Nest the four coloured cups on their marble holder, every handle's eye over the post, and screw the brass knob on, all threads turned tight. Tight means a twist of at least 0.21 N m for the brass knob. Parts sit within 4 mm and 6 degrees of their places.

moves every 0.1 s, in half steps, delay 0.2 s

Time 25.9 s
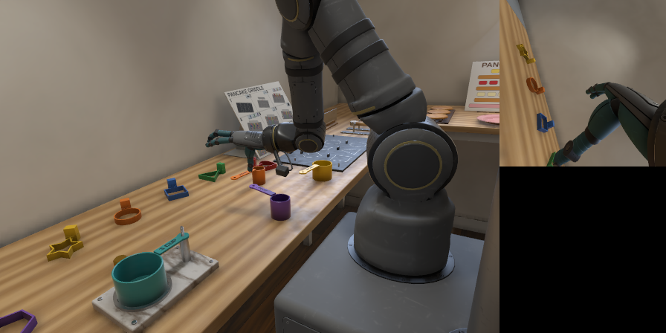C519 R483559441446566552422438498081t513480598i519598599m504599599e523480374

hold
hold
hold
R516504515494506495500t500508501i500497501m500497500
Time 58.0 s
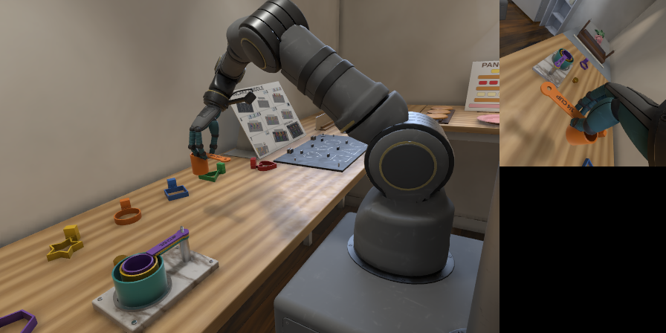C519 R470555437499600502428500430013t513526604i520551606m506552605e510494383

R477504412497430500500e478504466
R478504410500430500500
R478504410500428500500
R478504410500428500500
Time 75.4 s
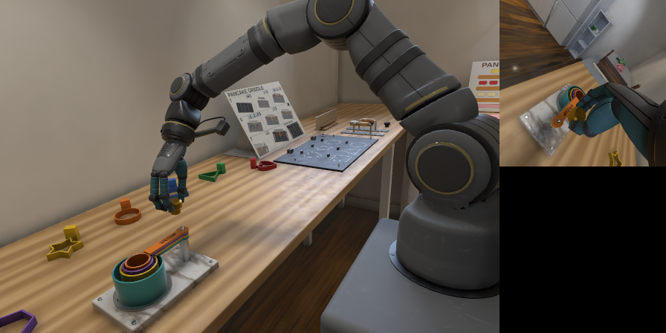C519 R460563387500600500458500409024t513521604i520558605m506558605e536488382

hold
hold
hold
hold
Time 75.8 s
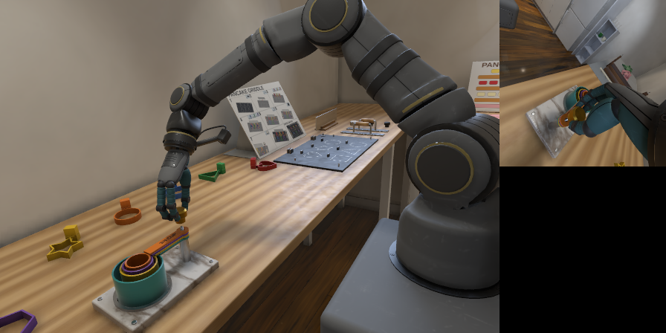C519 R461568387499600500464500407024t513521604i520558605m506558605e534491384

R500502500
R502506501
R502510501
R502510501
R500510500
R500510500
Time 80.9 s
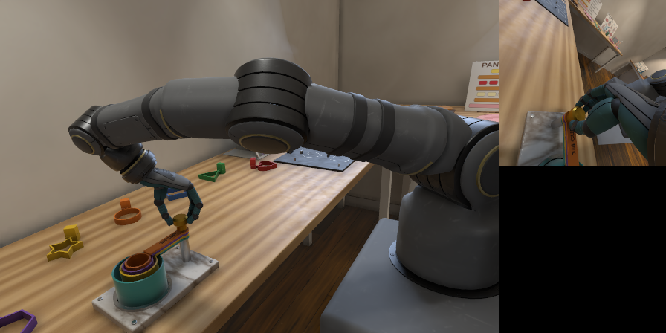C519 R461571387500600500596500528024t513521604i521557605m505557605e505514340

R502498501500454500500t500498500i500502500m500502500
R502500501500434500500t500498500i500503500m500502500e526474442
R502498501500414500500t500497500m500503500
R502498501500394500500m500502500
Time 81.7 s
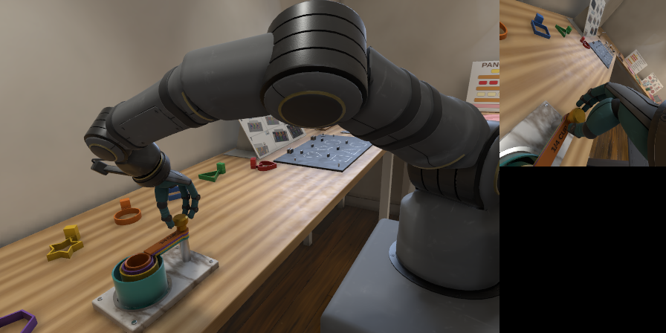C519 R461571387499600499555501584032t512517604i521562606m505562606e514504325

R502500501500370500500
R502502501500370500500
R503502500499378502500
R502500501499394502500
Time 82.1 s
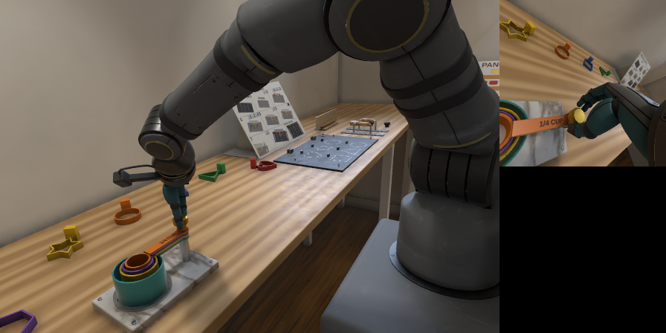C519 R461571387501600500473500596033t512517604i520562606m505562606e528490324

R500498500499408502500
R499496502499422502500
R499494502500434503500e536480595
R499492504500442503500
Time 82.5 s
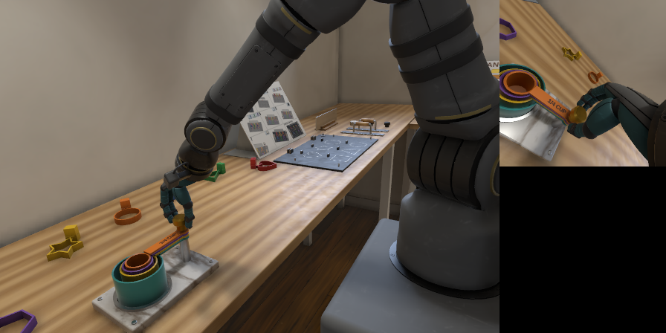C519 R461572386501600500422501562033t512516604i520562606m505562606e538478341

R500494503499444502500e526496575
R500496503497442500500
R499496502497430500500
R499496502497418500500
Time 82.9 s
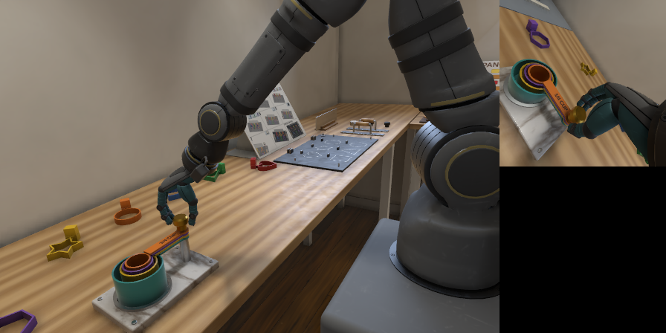C519 R462572387501600501405501531033t512516604i520562606m505562606e543476356

R496494502499402502500e501524581
R496496502496388502500
R497496500496376502500
R499498502496370502500
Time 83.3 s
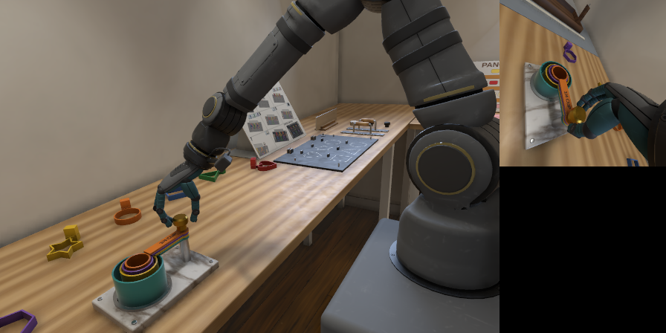C519 R462571387501600501401501483033t512516604i520562606m505562606e546477369

R502500504497376500500
R502502504498388499500
R504502505498416499500
R503500502498452499500
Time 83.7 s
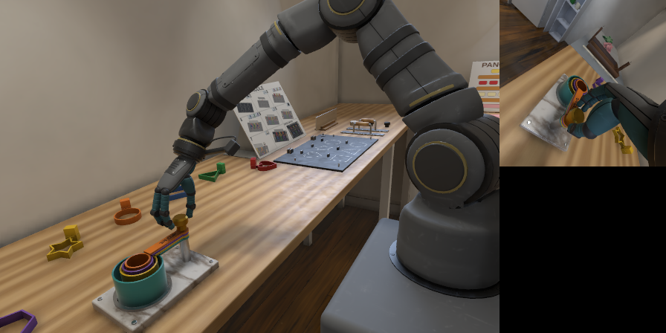C519 R461571386500600501432500427033t512516605i520562606m505562606e540486382

R502500501
hold
hold
R500500500500500500500
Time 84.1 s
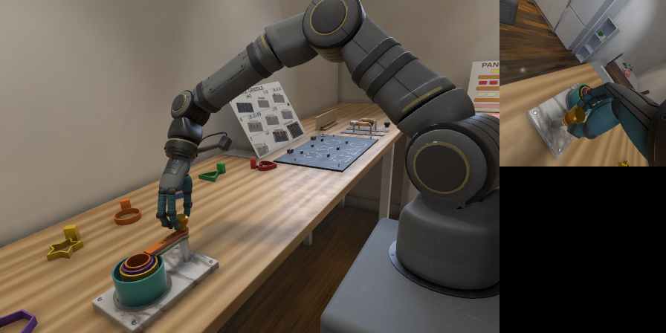C519 R461571387500600500463500407033t512516605i520562606m505562606e535493387

Rt500503500i500497500m500496500
R502498501500504500500t500505500i500494500m500494500
R500498500500512500500t500505500m500494500
R502498501500526500500t500505500i500494500m500494500
R502500501500540500500t501504499i500498499m500497498
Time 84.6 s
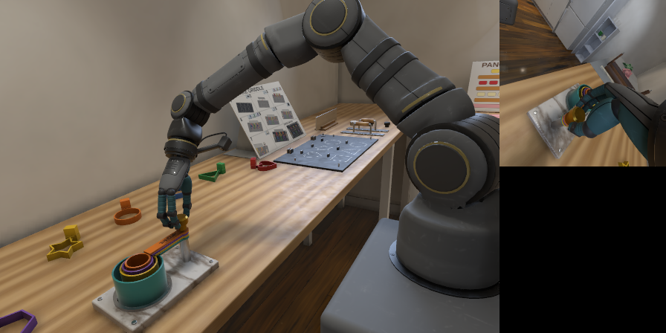C519 R461571387500600500462500407027t512519605i520559606m505558606e535493387

R502500501500558500500t502511497i499495498m500495497
R500500503500576500500t503517495i499492497m499492496
R499498502500598500500t503518495m499491497
R500498500500614500500t502512497i499495499m500494498
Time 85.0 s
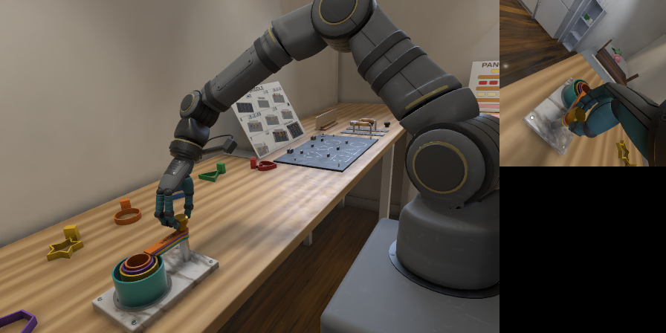C519 R461571387500600500440500420024t512520604i520557605m506557605e538489385

R502498501500624500500t502513497i499494499
R502498501500626500500t502515496m500494498
R502500501502614501500t502517495i499492498m500493497
R502498501502598501500t502517495m499492497
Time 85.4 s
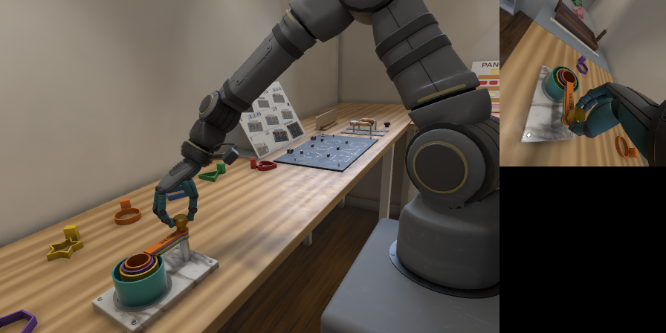C519 R461571387501600500404501473024t512520604i520557605m506557605e544480376

R500498500502580501500
R500498500500568500500
R500498500500560500500e476502419
R499498502500560500500
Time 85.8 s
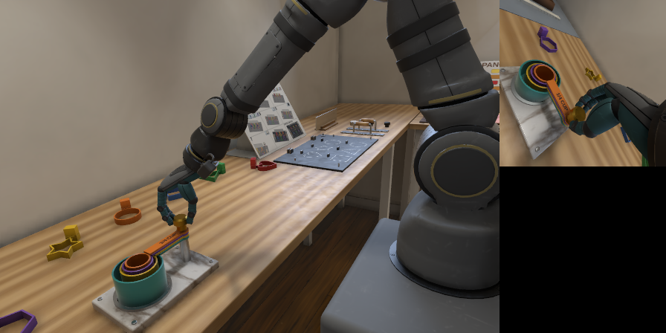C519 R461572387501600499404501529023t512521604i520557605m505557605e544476361

R499498502501562498500e471514413
R500500503502580497500
R500498503504602498500
R499496502506622499500e438568373
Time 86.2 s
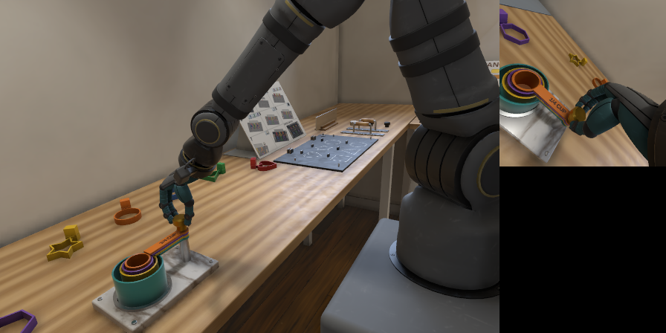C519 R461572387500600498421501561023t512521604i520557605m505557605e540476347

R499494502506630499500
R499496502504632498500
R499496502504630498500
R499496502501630498500
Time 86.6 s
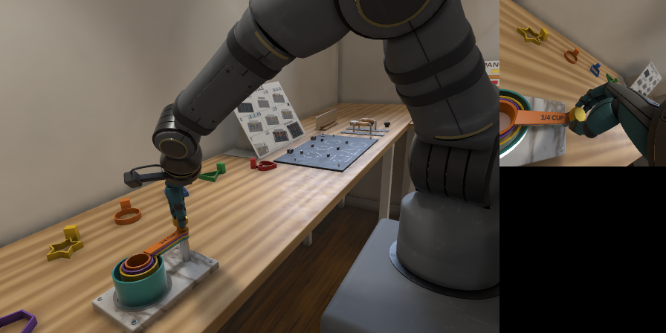C519 R461572387499600498478501597023t512521604i520557605m505557605e531486328

R499496502501630498500
R499496502501630498500
R502498501500628497500
R502498501500618497500
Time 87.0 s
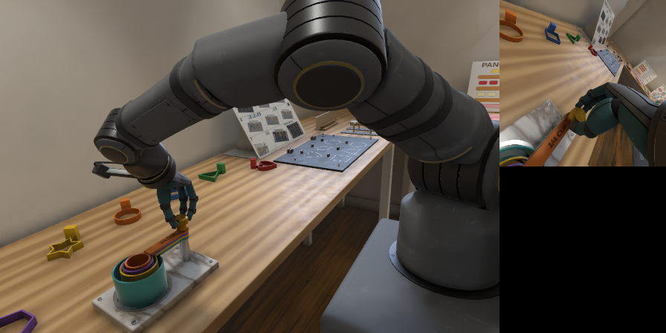C519 R461572387498600500551501586023t511521604i520557605m504557605e518500325

R502498501500604497500
R502496501500570497500
Rt505517495i498491497m501491497
R500496500498512499500
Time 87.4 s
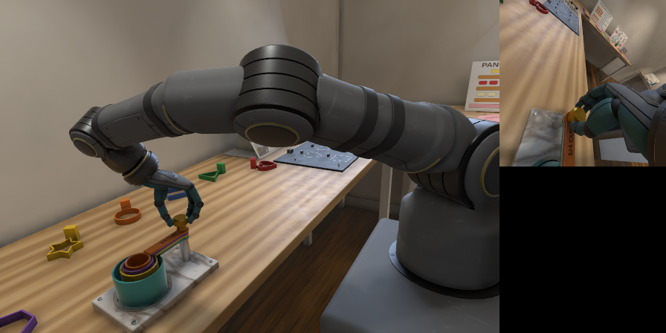C519 R461572387499600501594501535023t511521604i520557605m504557605e507512336

hold
hold
hold
R502496501498494499500t502509498i499495499m500495499
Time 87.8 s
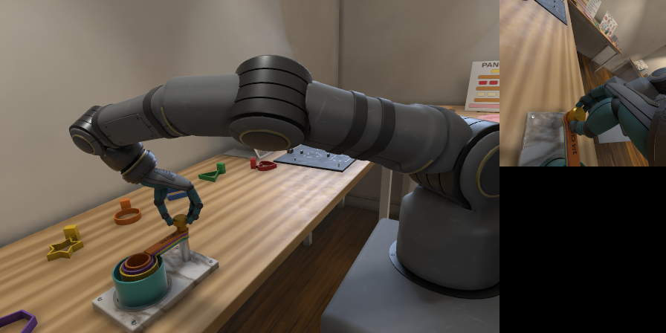C519 R461572387499600500597501526023t512521604i520557605m506557605e505514341

R502496501498486499500t500501500i500499500m500499500
R502496501500474497500t500499500i500501500m500501500
R500498503501460498500t500499500i500501500m500502500
R499498502500442500500t500499500i500502500m500502500
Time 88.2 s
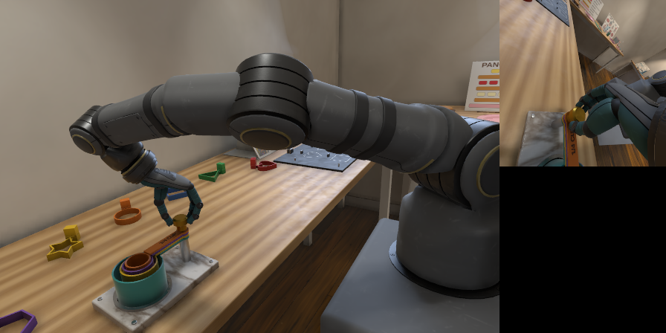C519 R461571387499600500595501530025t512520604i520558605m505558606e505513340

R500498500500424500500t500498500i500503500m500502500e533466437
R502498501500402500500t500497500m500502500
R502498501500386500500
R502498501500374500500t500499500
